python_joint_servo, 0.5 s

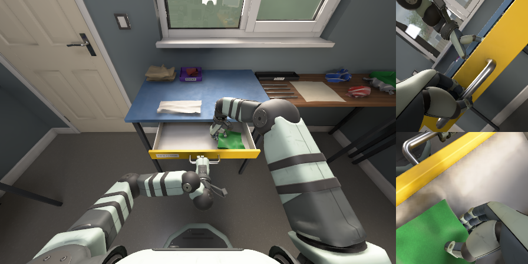R joints 114 -6 18 61 19 -51 -92, 582 -128 766, -1 -56 -83, 1 83 -56, 28, tips 13 19 105, 18 60 105, 3 59 106, -10 59 102. L joints 49 12 99 117 61 114 -40, 436 -29 755, 57 1 -82, -82 0 -57, 0, tips 13 -38 103, 18 -45 104, 4 -43 104, -11 -47 101. Torso joints 596. Base. Head 0 49. Camera 135 -1 1326, 66 0 -75, 0 -100 0
right.servo_j([1.981, -0.099, 0.310, 1.058, 0.325, -0.897, -1.603])
right.gripper.move(0.028)
right.move_thumb(0.013, 0.019, 0.105)
right.move_index(0.018, 0.060, 0.105)
right.move_middle(0.003, 0.059, 0.106)
right.move_ring(-0.010, 0.059, 0.102)
left.servo_j([0.857, 0.203, 1.733, 2.039, 1.069, 1.988, -0.706])
left.gripper.move(0.000)
left.move_thumb(0.013, -0.038, 0.103)
left.move_index(0.018, -0.045, 0.104)
left.move_middle(0.004, -0.043, 0.104)
left.move_ring(-0.011, -0.047, 0.101)
torso.move(0.596)
base.move(0.000, 0.000, 0.000)
head.move(0.001, 0.849)

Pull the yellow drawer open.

right.servo_j([1.993, -0.110, 0.319, 1.067, 0.326, -0.891, -1.596])
right.move_middle(0.003, 0.060, 0.106)
right.move_ring(-0.011, 0.060, 0.102)
left.servo_j([0.851, 0.206, 1.743, 2.051, 1.066, 1.994, -0.721])
left.gripper.move(0.001)
left.move_thumb(0.014, -0.062, 0.090)
left.move_index(0.016, -0.029, 0.095)
left.move_middle(0.004, -0.042, 0.103)
left.move_ring(-0.010, -0.045, 0.100)
